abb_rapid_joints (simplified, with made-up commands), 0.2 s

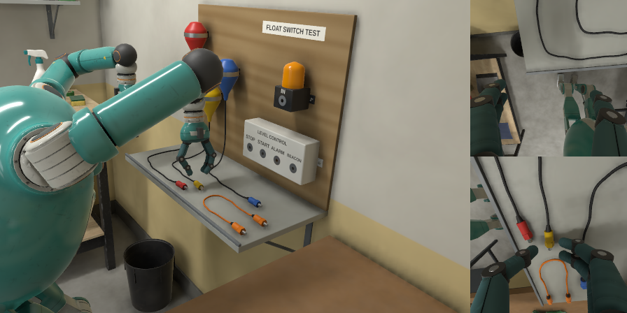R joints 140 32 -107 91 118 -76 76, 460 9 59, 0 -17 -99, 100 1 -1, 31, tips 0 -25 145, 12 24 146, -12 24 146. L joints 74 96 -22 135 -66 101 -25, 334 285 129, 0 0 -100, 0 -100 0, 126, tips 0 75 145, 12 -74 147, -12 -74 147. Torso joints 404. Base. Camera 18 -983 545, 46 80 -38, 87 -49 4
T_ROB_R: MoveAbsJ [140.4,32.1,-106.7,91.2,118.1,-75.7,76.0], v10, fine, tool0;
T_ROB_R: g_MoveTo 31.5;
T_ROB_R: Set_thumb [0.0,-24.9,145.1];
T_ROB_R: Set_index [11.5,23.6,146.1];
T_ROB_R: Set_middle [-11.5,23.6,146.1];
T_ROB_L: MoveAbsJ [73.6,95.5,-21.8,135.2,-66.3,101.5,-24.7], v10, fine, tool0;
T_ROB_L: g_MoveTo 126.1;
T_ROB_L: Set_thumb [0.0,75.1,145.4];
T_ROB_L: Set_index [11.5,-74.1,146.5];
T_ROB_L: Set_middle [-11.5,-74.1,146.5];
Set_torso [404.0];
Set_base [0.0,0.0,0.0];

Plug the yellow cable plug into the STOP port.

T_ROB_R: MoveAbsJ [139.6,31.9,-107.0,91.2,117.4,-75.0,76.2], v50, fine, tool0;
T_ROB_R: g_MoveTo 32.0;
T_ROB_R: Set_thumb [0.0,-25.1,144.8];
T_ROB_R: Set_index [11.5,23.9,146.2];
T_ROB_R: Set_middle [-11.5,23.9,146.2];
Set_base [0.0,-0.1,0.0];
